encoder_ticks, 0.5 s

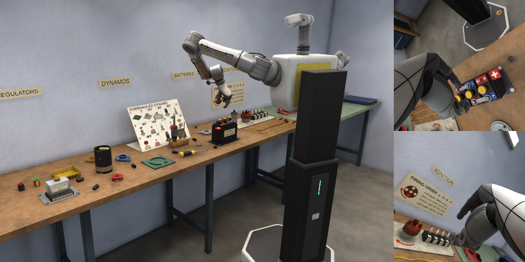R joints 74 73 -123 130 -33 -85 133, 586 -277 1092, 70 -5 -72, 71 -5 70, 18, tips 15 26 134, 16 75 135, 7 46 79, -11 43 71. L joints 101 67 -122 106 -52 39 58, 552 203 1071, 51 -3 -86, 72 57 41, 19, tips 15 -26 134, 16 -76 135, 7 -47 80, -11 -43 71. Torso joints 846. Base. Camera -1278 1157 1538, 88 -37 -30, -39 -92 1
2889,2875,645,3532,1672,1083,3565,18,15,26,134,16,75,135,7,46,79,-11,43,71,3201,2806,655,3252,1453,2493,2711,19,15,-26,134,16,-76,135,7,-47,80,-11,-43,71,846,0,0,2048

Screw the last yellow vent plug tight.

2889,2874,646,3530,1674,1084,3565,18,15,27,134,16,75,135,7,47,80,-11,43,71,3166,2935,639,3389,1419,2177,2888,18,14,-27,134,16,-75,135,7,-47,80,-11,-44,70,846,0,0,2048
